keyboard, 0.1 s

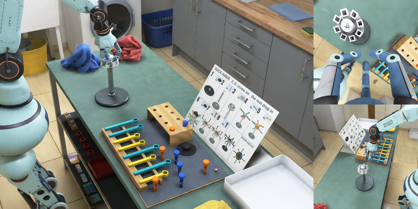R -211 886 1665, 10 97 20, 61 10 -79, 25, tips 0 -21 146, 17 10 146, -18 10 146. Base. Camera 1158, 0 56 83, 100 0 0

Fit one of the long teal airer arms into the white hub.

> d2 f11 s13 k2 q11 l1 z5
